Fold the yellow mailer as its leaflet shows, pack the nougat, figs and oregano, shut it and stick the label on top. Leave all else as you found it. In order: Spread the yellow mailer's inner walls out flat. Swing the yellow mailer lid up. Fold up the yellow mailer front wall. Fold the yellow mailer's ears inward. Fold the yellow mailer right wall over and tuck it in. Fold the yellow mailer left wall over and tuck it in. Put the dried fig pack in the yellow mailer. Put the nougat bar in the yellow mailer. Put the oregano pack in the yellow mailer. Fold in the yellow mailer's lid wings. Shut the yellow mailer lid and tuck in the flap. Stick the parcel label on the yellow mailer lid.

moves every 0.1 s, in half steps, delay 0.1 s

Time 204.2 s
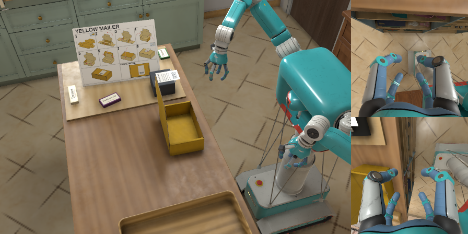C547 R541791587484597482587506451066t500460623i540500623m500539623r460500623e586728660 L603789461477597508415476547045t500529623i530500623m500470623r471500623e673755417

hold
hold
B500500498
B504500490
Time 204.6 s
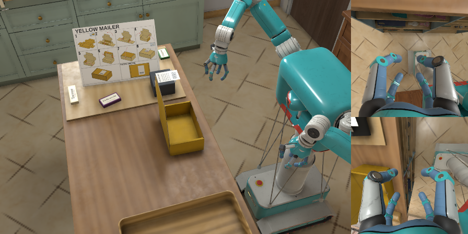C547 R541791587484597482587506451066t500460623i540500623m500539623r460500623e586728660 L603789461477597508415476547045t500529623i530500623m500470623r471500623e673755417

B511500477
R498500502 L496498500 B516499463
B521499451
L500498502 B526497444
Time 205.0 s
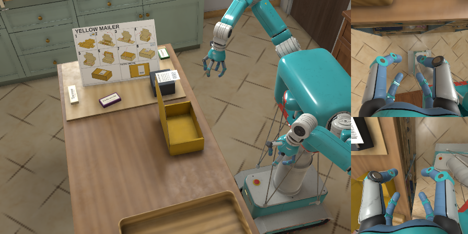C547 R538791597482597483583506444066t500460623i540500623m500539623r460500623e588728664 L589789465477597510420476554045t500529623i530500623m500470623r471500623e660755415

B530495440
R498498502 B532494438
L498498502 B533493441
B533491448
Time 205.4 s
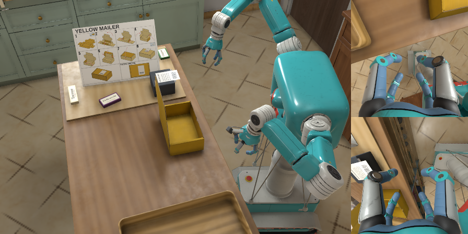C547 R536790623478597488566506425066t500460623i540500623m500539623r460500623e604729676 L552789483481597515436476573045t500529623i530500623m500470623r471500623e603755417

B531489453
B529487458
L504496500 B526485469
B521484480
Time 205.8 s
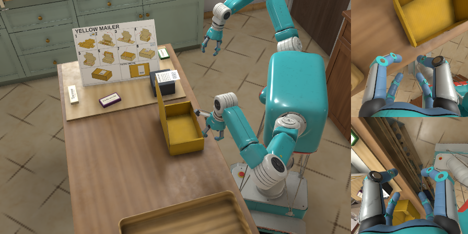C547 R538791642477597492550505414066t500460623i540500623m500539623r460500623e614729681 L527789501484597519451476584045t500529623i530500623m500470623r471500623e565755427

L502498498 B517482491
R502498498 B511481505
L504498498 B507480518
B508481522
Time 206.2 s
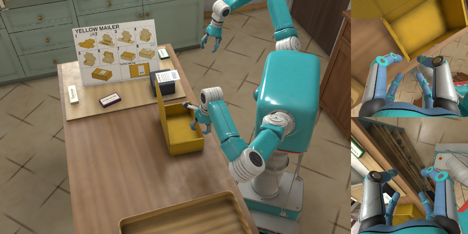C547 R537791646477597493547505412066t500460623i540500623m500539623r460500623e616729682 L521789506485597519454476585045t500529623i530500623m500470623r471500623e556755431

R502496500 B514482532
L498498500 B520482552
R494500498 B525483573
L502498496 B529485586
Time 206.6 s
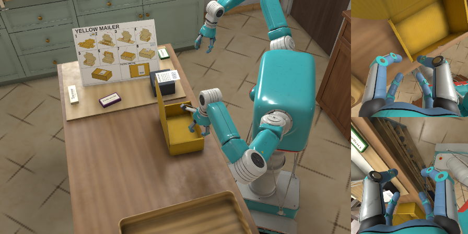C547 R523791641477597492553506416066t500460623i540500623m500539623r460500623e598728683 L519789500483597518448476582045t500529623i530500623m500470623r471500623e559755428

R500498498 B532488592
B535491599
R498498498 B537494604
L502498496 B537496604
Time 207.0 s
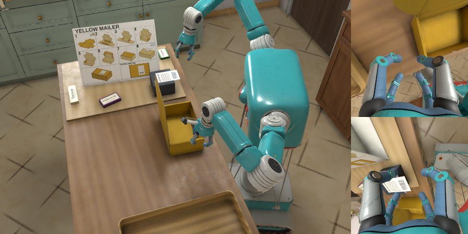C547 R496791623479597487569506428066t500460623i540500623m500539623r460500623e560728680 L520789484480597514432476570045t500529623i530500623m500470623r471500623e574755422

L502498498 B536499597
B534502585
B530505569
L500498500 B524506551
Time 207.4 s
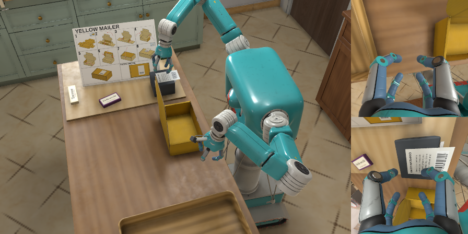C547 R470791595483597482585505448066t500460623i540500623m500539623r460500623e519728665 L528789466477597509417476551045t500529623i530500623m500470623r471500623e596755419

R504496502 B518508527
R504496504 L500496502 B511510508
R502498506 L498496504
L504496504
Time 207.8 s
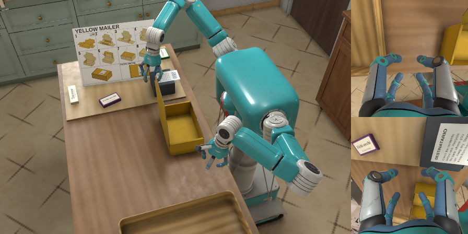C547 R463791587484597481588505453066t500460623i540500623m500539623r460500623e508728661 L528789462477597508414476546045t500529623i530500623m500470623r471500623e599755419

hold
hold
hold
hold
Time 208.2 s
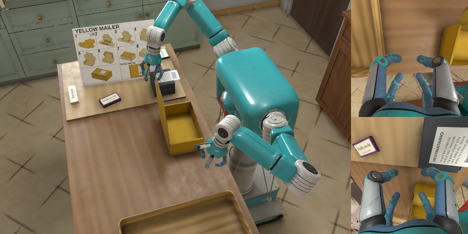C547 R464791588484597481588505452066t500460623i540500623m500539623r460500623e508728661 L527789462477597508415476546045t500529623i530500623m500470623r471500623e598755419

hold
hold
R458506503504492500500t500498500i502500500m500503500r498500500 B500500500
R416514506510484499500t500489500i511500500m500511500r489500500
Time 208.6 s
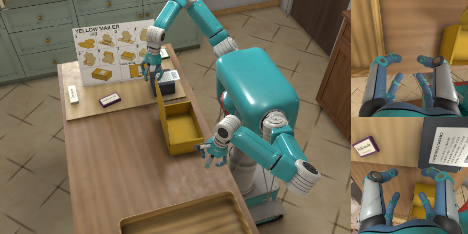C547 R460791588484597482589506454067t500460623i540500623m500540623r460500623e507729660 L528789462476597508415476546045t500529623i530500623m500470623r471500623e598755419

R402518504510480499500t500481500i519500500m500519500r481500500
R404518506510480501500t500483500i518500500m500518500r482500500
R404516506510482501500
R404516504510482499500
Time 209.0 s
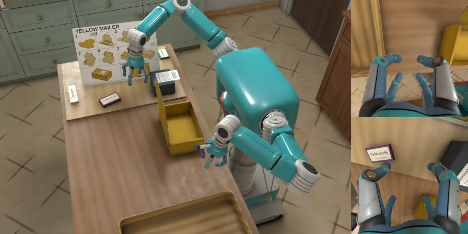C547 R438796589487598488595509469104t500441623i559500624m500558624r441500623e496735649 L528789462476597507415476546045t500529623i530500623m500470623r471500623e598755419

R410520504510482499500
R420520499508486499500
R441524492506492500500
R461528483504498498500
